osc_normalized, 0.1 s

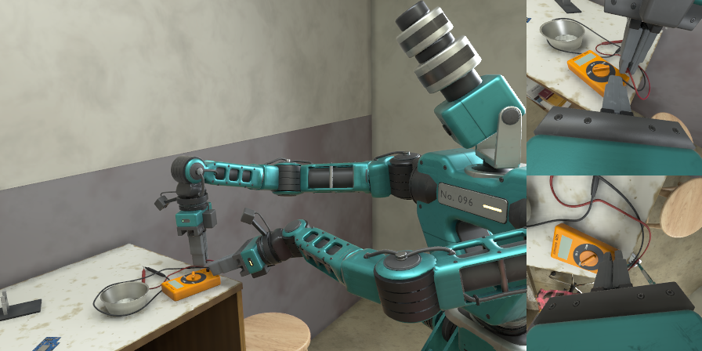R 527 -353 48, -3 2 -100, -58 -81 0, 6. L 502 -307 40, 72 -58 -38, -63 -78 0, 0. Camera 717 588 439, -35 -91 -21, -93 36 -6

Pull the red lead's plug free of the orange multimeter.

[0.008, -0.001, 0.014, -0.012, -0.012, 0.014, 1.00, 0.000, 0.000, 0.000, 0.000, 0.000, 0.000, 0.99]
